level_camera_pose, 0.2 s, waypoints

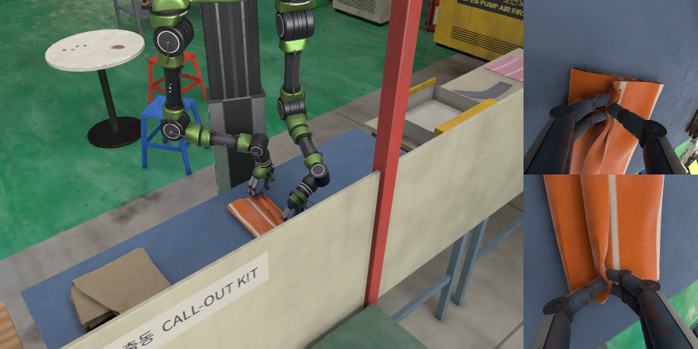R -80 1329 1631, -34 89 -30, -75 -45 -49, 0, tips 0 -14 144, 12 1 146, -12 2 146. L 45 1329 1441, -38 89 -25, -66 -45 -60, 0, tips 0 3 144, 12 -10 145, -12 -11 144. Base. Camera 1367, -2 60 80, 100 4 0
R480832658466589470425455451000t500500500i500500500m500500500 L511832610462589475434455440000t500500500i500500500m500500500 B500500500

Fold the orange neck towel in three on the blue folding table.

R480831658466589470425455451029t500486501i500525501m500524501 L511831610462589475434455440029t500524501i500483501m500484501
